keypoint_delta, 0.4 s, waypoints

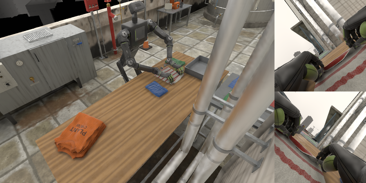R 347 1087 1311, 55 72 -41, 61 -69 -39, 0, tips 17 47 122, 23 59 126, 4 56 125, -13 51 121, -28 52 109. L 463 1082 1424, 39 72 -58, -39 70 60, 0, tips 18 -46 122, 23 -59 126, 4 -56 124, -12 -53 122, -28 -55 109. Base. Camera 1113, -3 68 73, 100 4 0

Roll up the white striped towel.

R494500505499503502500503501t501521488i496481492m500492496r500500500l500500500 L495500506498503501498503501t501479489i498517493m500506497r500499500 B500500500
